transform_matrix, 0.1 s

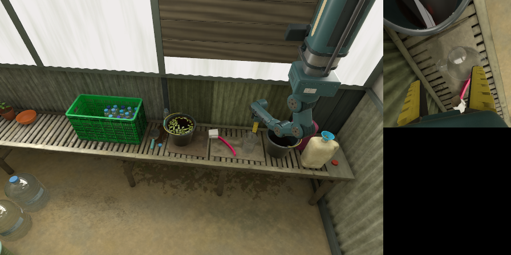R 313 110 232, 1 1 -100, -99 17 0, 92. Base. Camera -971 464 1520, 69 8 -72, 11 -99 0
matrix: -0.168 -0.986 0.006 0.313 -0.986 0.168 0.007 0.110 -0.008 -0.005 -1.000 0.232; gripper: 0.092
base: 0.000 0.000 0.000

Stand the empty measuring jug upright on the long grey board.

matrix: -0.167 -0.986 -0.002 0.312 -0.986 0.167 0.004 0.110 -0.003 0.002 -1.000 0.235
